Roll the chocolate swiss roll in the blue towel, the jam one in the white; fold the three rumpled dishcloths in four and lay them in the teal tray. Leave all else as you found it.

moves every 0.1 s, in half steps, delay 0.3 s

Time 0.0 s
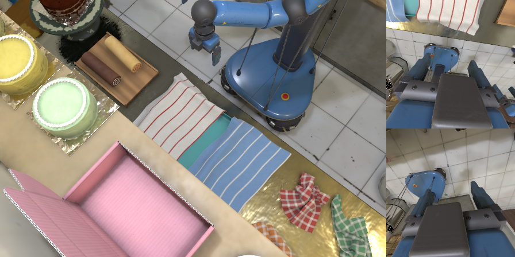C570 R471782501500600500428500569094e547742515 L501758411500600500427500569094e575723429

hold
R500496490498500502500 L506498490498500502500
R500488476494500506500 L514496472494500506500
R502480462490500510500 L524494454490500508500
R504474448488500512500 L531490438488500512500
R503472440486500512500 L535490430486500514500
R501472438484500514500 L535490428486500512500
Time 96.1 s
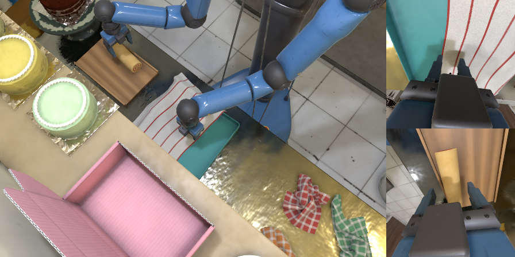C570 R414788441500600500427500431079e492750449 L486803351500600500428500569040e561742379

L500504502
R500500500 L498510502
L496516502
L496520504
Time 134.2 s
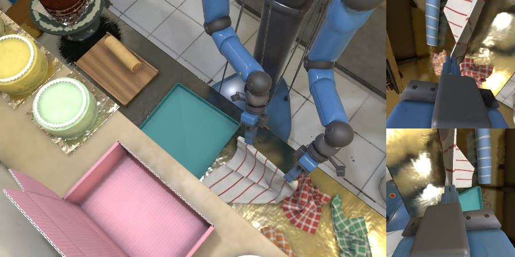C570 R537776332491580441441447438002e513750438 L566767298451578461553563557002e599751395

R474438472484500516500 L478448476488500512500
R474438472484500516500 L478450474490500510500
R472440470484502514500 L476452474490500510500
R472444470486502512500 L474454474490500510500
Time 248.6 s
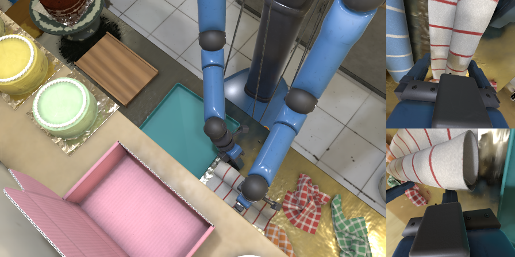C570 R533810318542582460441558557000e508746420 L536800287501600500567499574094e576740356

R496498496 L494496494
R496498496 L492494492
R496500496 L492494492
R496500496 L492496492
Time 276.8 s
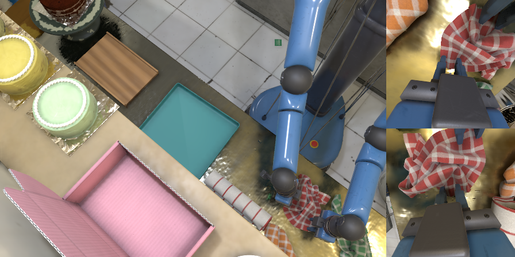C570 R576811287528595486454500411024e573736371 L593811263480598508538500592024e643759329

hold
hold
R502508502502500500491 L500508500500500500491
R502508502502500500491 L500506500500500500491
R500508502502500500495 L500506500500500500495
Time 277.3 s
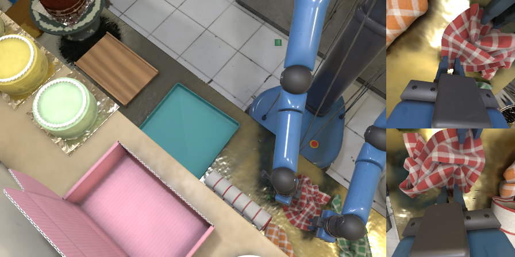C570 R576811287528595485454500411017e573736372 L594811264480598508538500592017e643760329

hold
hold
hold
hold
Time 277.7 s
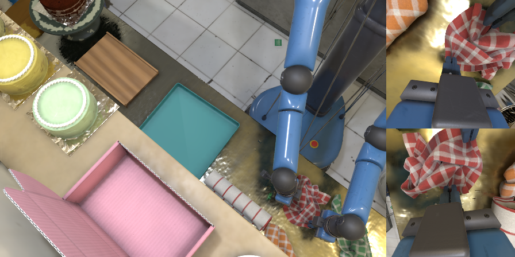C570 R576811287528595486454500411006e573736372 L594811264480598508538501592002e643760329

hold
hold
L500508498
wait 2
R500504500 L500504500
R500494500e500488502 L500492500e500486500
R500476500e500472502 L500474500e500468500
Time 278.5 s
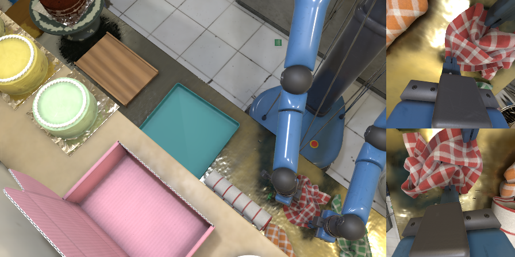C570 R576811287528595486454500411002e573736371 L594811263480598508538500592002e643760329

R500456500e500464504 L500454500e500458498
R502450502e500464504 L500450502e500458498
R502452504e500464504 L500454502e500458498
R500456502e500462502 L500458500e500458498
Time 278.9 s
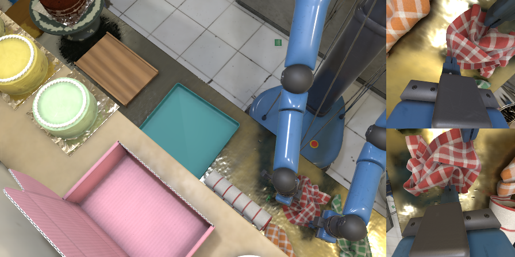C570 R576807287528595486454501411002e573733372 L593807263481598508538500592002e643757329

R500462500e500460500 L500460500e500458498
R500464498e500460500 L500462500e500460500
R500464500e500462500 L500464500e500460500
R500468500e500460500 L502470500e500460500
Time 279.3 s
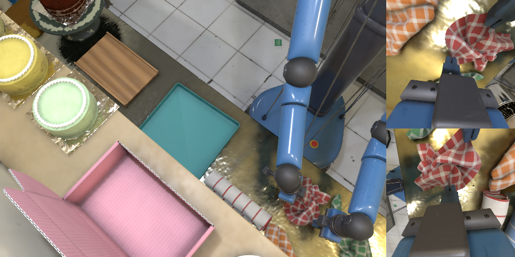C570 R576797287528595486454501411002e574725372 L593797263480598508538500592002e643748329

R500482502e498464496 L502482502e500468500
L500494502
hold
hold
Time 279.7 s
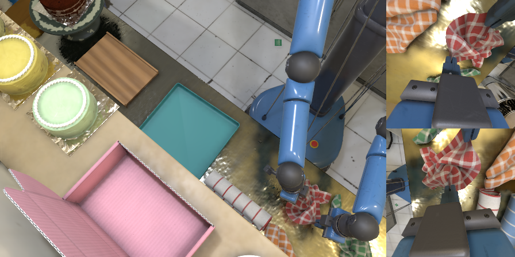C570 R576790287528595486454501411002e574716372 L594790263481598508538500592002e643739329

R500498498
hold
hold
R500498502 L500496500
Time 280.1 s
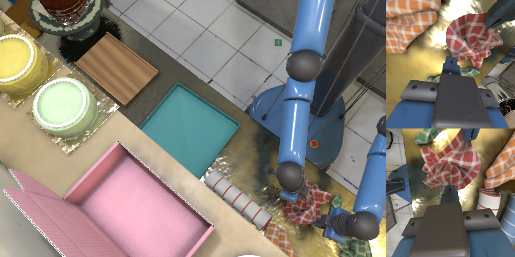C570 R576790287528595486454501411002e573714371 L593790263481598508538500592002e643737329

R496492504498494504500 L500490504498502502500
R492484506496488508500 L500480508494504502500
R490474512496482512500 L498470512492506502500
R488468516496476514500 L496464516490508504500
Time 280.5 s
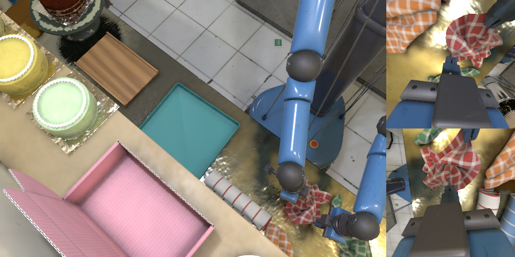C570 R576789287527595486454500411002e573714371 L593789263480598508538501592002e643737329

R484466516496474516500 L494462518488508506500
R482468516496474516500 L494462516488508504500
R482468516496474516500 L492462516490508504500
R480468516496472516500 L492464516490508504500
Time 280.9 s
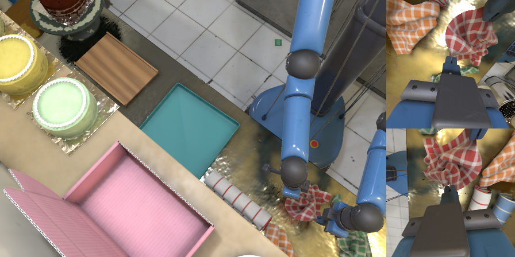C570 R574784290520597487469494405002e575719375 L593783266478597502543508590002e644739333

R480470518496472516500 L490466518488508504500
R480468518496474516500 L488466518488508506500
R480470520494474516500 L488468518490508504500
R480470520494474516500 L488468518488508504500
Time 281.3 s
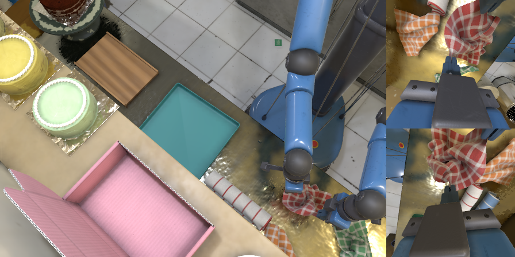C570 R569777293511599487490488401002e576723379 L591774270475597495547517586002e645742337

R476470520496476518500 L486470518488506502500
R476470520496476520500 L484470518488504502500
R476472522496476520500 L482470518488504502500
R474470522496478520500 L484472520488506502500
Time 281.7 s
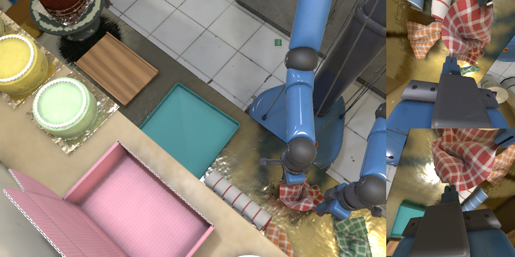C570 R565770298501599484511484402002e576727384 L588767274471595488552526581002e646743341

R474470524496478522500 L482472522488506502500
R474470526496478522500 L480472522488504502500
R472470526496478520500 L480472522488504502500
R470472528498476520500 L478472522488506502500
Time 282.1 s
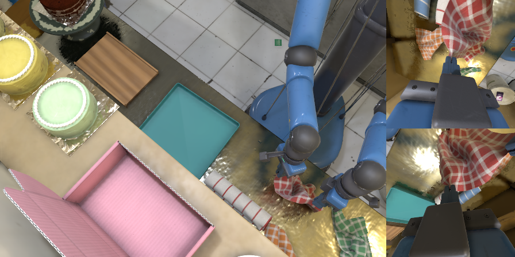C570 R559763302489597480531484406002e577731388 L585761278469593480554534577002e646744345

R470472528496476522500 L478474522488506502500
R470472528496478522500 L476476524488504502500
R470472530496478520500 L476476526488504502500
R470472530496478520500 L476476526488506502500
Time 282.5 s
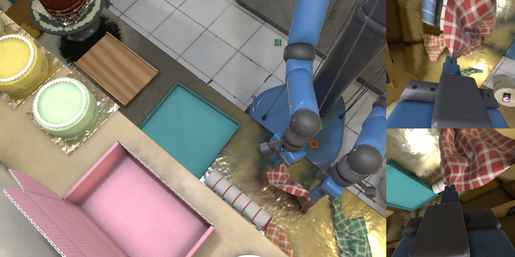C570 R553757308478594474550488414002e578735394 L580755283467590473556542571002e646745348

R470474530496480520500 L476478524488506502500
R474478526496482518500 L476480520490504502500
R480482520498484514500 L482486516492502502500
R486488514500490510500 L486490510494502502500
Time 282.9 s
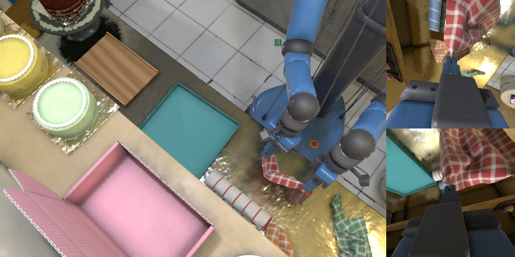C570 R546751315468589467565494424002e578739401 L575750288465587466558549565002e645745351

R492494506500496504500
R498498502 L498498500
hold
hold
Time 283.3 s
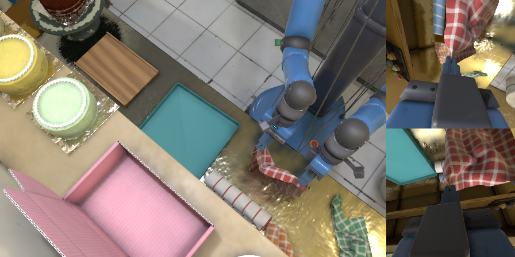C570 R542747319464585462572500431002e578741406 L571747291463585462559553561002e644745352

hold
hold
hold
hold
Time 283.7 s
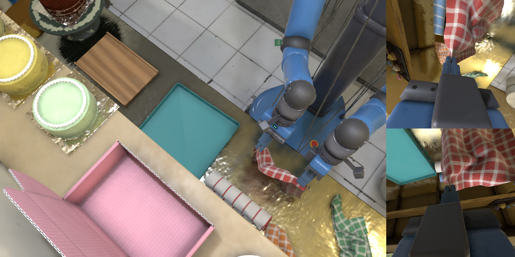C570 R542747319464585462572500431002e578741407 L571747291463585462559553561002e644745352

hold
hold
hold
R496496500498498502500 L502496498
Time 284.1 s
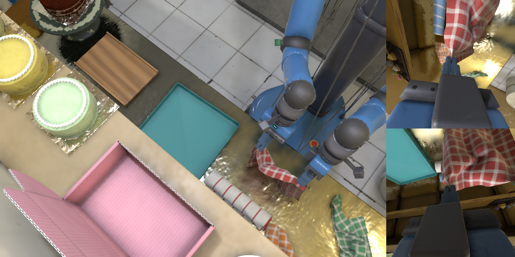C570 R542747319464585462572500431002e578741407 L571747291463585462559553561002e644745352

R494494502 L502494496498500500500
R494492502498500502500 L502492494496500502500
R492490502498500502500 L502490494
R492490502498500502500 L502490492498500502500
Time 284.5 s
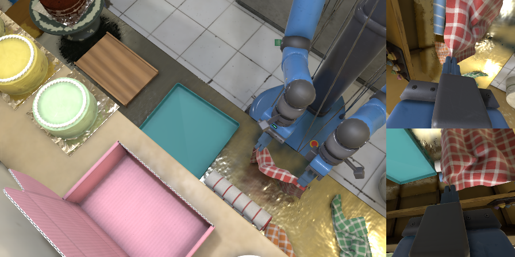C570 R542747319463585461572500431002e578741407 L571747291463585462559553561002e644745352

R492490502496500502500 L502490492496500504500
R492490500496500504500 L502490492
R494492502 L502490492498500502500
R494492502498500502500 L502490492498500502500
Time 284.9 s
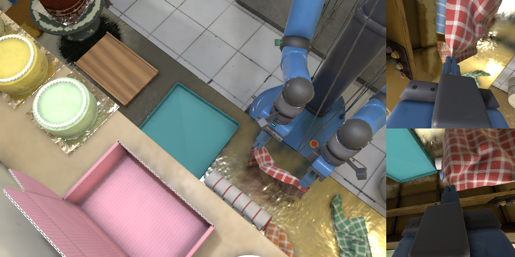C570 R540745320462584460572500431002e577741407 L572745289462583460558555560002e643745352

R492492502498500502500 L504492492496500502500
R494492502498500502500 L502494494
R496494502 L502496498498500502500
hold
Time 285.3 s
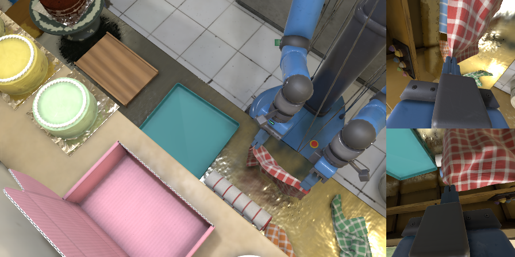C570 R538743320461582458572499431002e577741407 L572743288460582459557557559002e644745351

L500498500
R500498500
hold
hold
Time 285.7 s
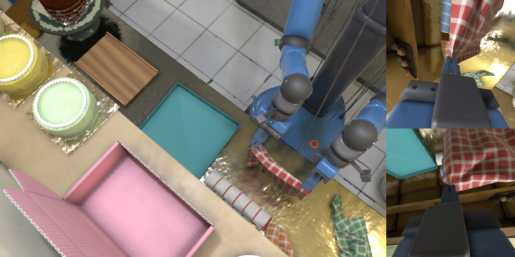C570 R538742320460581458572500431002e577741408 L572742287459581457556559558002e644745351

R500500500
hold
hold
hold
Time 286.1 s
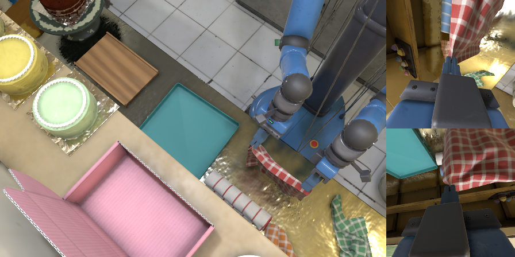C570 R538742320460581458572500431002e577741407 L572742287459581458556559558002e644745351

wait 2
R488494488 L488496488
R476486474498498502500 L476492474
R466486466 L468490464498500502500
R462486462498500502500 L464490460
R468490466 L468492464498500502500
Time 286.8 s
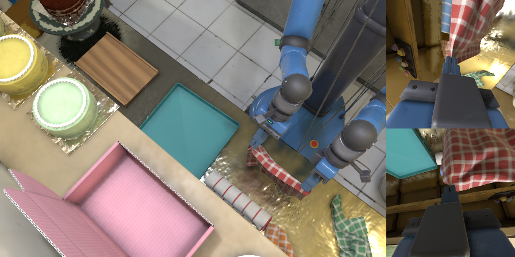C570 R537742319460581458572500431002e576741406 L571742286459581458556559558002e643745350

R478494476498500502500 L478494474496500504500
R488496486 L490498488
R498500498498500502500 L498502498
R506514508500500500500 L508514508500500500500
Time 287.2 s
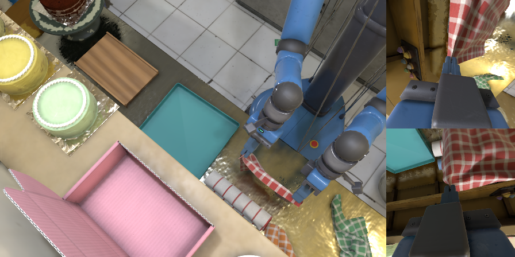C570 R529739311459581457572500431002e573737400 L564740278459580457556560558002e637741345

R514528516 L514528516502500498500
R520538522502500498500 L520538522502500498500
R522542524502500498500 L522542524502500498500
R524540524504500498500 L522538524504500496500
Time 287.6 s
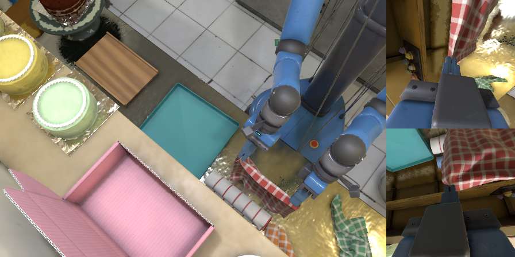C570 R528740310459580456572500431002e572737400 L563741277458579456555561557002e637742345

R522534524504500498500 L522534524
R520530522502500496500 L522532522502500498500
R520532522502498496500 L520532522502500498500
R522532522504498498500 L520530522504500498500
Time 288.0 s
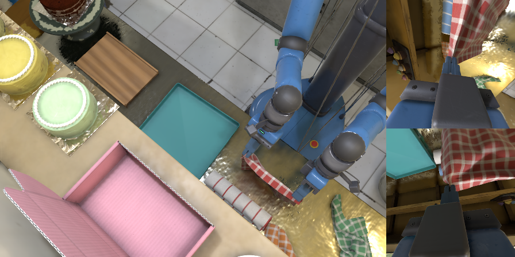C570 R533749315460581458572500431002e575741407 L568750282460581458556558559002e643745350

R522530524504500498500 L522530524
R522530524 L522530524502500498500
R522530524502500498500 L522530524502500496500
R522528524502500496500 L522530524502500496500
